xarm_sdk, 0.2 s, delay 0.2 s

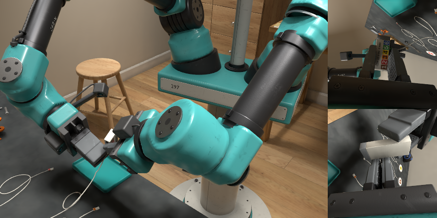R 728 -36 938, 15 93 -34, 37 27 89, 5. L 708 0 963, -23 -82 -53, 92 -1 -38, 24. Camera 1086 300 1330, -75 -41 -52, -48 88 0
right.set_servo_cartesian([728.3, -36.5, 938.1, 110.7, -17.6, 164.6])
right.set_gripper_position(43)
left.set_servo_cartesian([707.6, 0.3, 963.3, -144.1, 49.3, 118.2])
left.set_gripper_position(219)

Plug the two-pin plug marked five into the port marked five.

right.set_servo_cartesian([732.0, -35.7, 936.8, 110.5, -17.7, 165.0])
right.set_gripper_position(0)
left.set_servo_cartesian([709.8, 0.4, 962.4, -144.9, 49.3, 118.3])
left.set_gripper_position(0)
